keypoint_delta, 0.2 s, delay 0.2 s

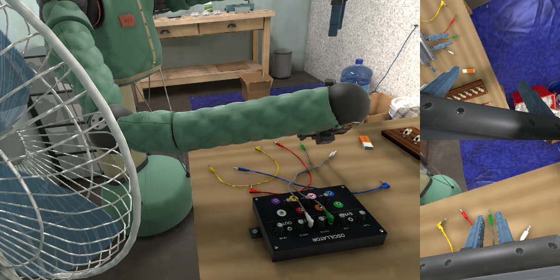R 241 358 619, -2 71 71, 100 0 3, 22. L 337 114 776, 0 100 0, 47 0 88, 110. Camera 409, -4 50 87, 100 7 0

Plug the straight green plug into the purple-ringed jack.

R499506503505500500493500500 L500500500500500501500500501
